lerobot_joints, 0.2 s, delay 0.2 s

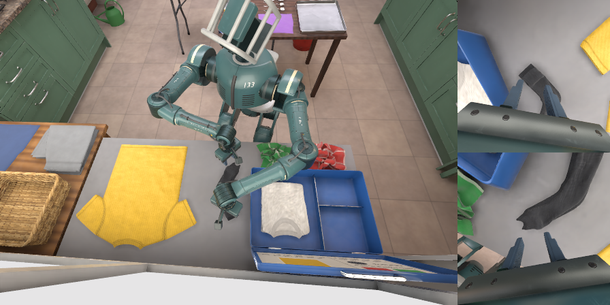R joints 98 3 -93 96 97 -86 22, 367 76 868, 1 1 -100, 94 -33 1, 42. L joints 97 27 -95 68 -84 90 36, 576 172 880, 1 -1 -100, -8 -100 1, 42. Torso joints 276. Base. Camera 716 290 1725, -39 -24 -89, -44 90 -5
{"right_j1.pos": 98.0, "right_j2.pos": 2.9, "right_j3.pos": -93.3, "right_j4.pos": 95.8, "right_j5.pos": 97.1, "right_j6.pos": -86.0, "right_j7.pos": 21.6, "right_grip.pos": 38, "left_j1.pos": 96.6, "left_j2.pos": 27.2, "left_j3.pos": -94.6, "left_j4.pos": 67.8, "left_j5.pos": -83.9, "left_j6.pos": 90.1, "left_j7.pos": 35.7, "left_grip.pos": 38, "t1.pos": 275.6, "forward.pos": 0.0, "left.pos": 0.0, "turn_left.pos": 0.0}

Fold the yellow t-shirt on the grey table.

{"right_j1.pos": 99.1, "right_j2.pos": 4.3, "right_j3.pos": -92.2, "right_j4.pos": 98.6, "right_j5.pos": 98.6, "right_j6.pos": -86.6, "right_j7.pos": 31.0, "right_grip.pos": 38, "left_j1.pos": 98.0, "left_j2.pos": 26.6, "left_j3.pos": -94.2, "left_j4.pos": 65.8, "left_j5.pos": -82.9, "left_j6.pos": 91.4, "left_j7.pos": 51.4, "left_grip.pos": 38, "t1.pos": 275.6, "forward.pos": -0.1, "left.pos": -0.1, "turn_left.pos": 0.0}
